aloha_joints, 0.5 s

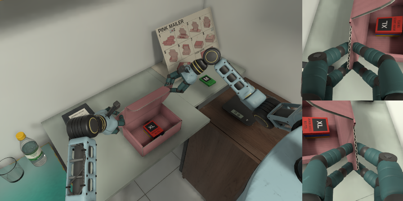R joints 33 27 -10 93 65 -85 24, 584 -175 1005, 37 63 -68, 93 -20 32, 0, tips 18 -5 130, 19 7 131, -19 8 130, -19 -5 130. L joints 44 35 -36 94 73 -69 36, 585 98 1008, 36 -63 -69, -93 -17 -33, 0, tips 19 5 130, 19 -7 131, -19 -6 131, -19 6 130. Torso joints 729. Base. Camera 106 313 1639, 54 -43 -72, -63 -77 -1
[0.771, 0.611, -0.627, 1.642, 1.273, -1.202, 0.634, 0.00, 0.019, 0.005, 0.130, 0.019, -0.007, 0.131, -0.019, -0.006, 0.131, -0.019, 0.006, 0.130, 0.573, 0.466, -0.177, 1.616, 1.142, -1.484, 0.417, 0.00, 0.018, -0.005, 0.130, 0.019, 0.007, 0.131, -0.019, 0.008, 0.130, -0.019, -0.005, 0.130, 0.729, 0.000, 0.000, 0.000]

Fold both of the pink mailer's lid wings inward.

[0.627, 0.632, -0.615, 1.907, 0.913, -1.155, 1.302, 0.00, 0.019, -0.015, 0.117, 0.019, 0.026, 0.107, -0.019, 0.027, 0.106, -0.019, -0.025, 0.107, 0.376, 0.428, -0.137, 1.913, 0.865, -1.403, 0.955, 0.00, 0.019, 0.018, 0.117, 0.019, -0.031, 0.101, -0.019, -0.023, 0.109, -0.019, 0.023, 0.111, 0.729, 0.000, 0.000, 0.000]
